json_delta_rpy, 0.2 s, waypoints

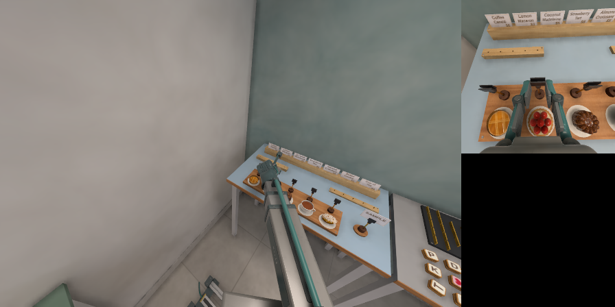R 738 -7 136, 66 -39 -65, -51 -86 0, 25. Base. Camera 40 181 795, 78 10 -62, 13 -99 0

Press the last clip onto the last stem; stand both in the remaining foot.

{"arm": {"position": {"x": -2.0, "y": -0.3, "z": -17.3}, "grip": 0.00}, "base": {"forward": -0.1, "left": -0.1, "turn_left": 0.0}}
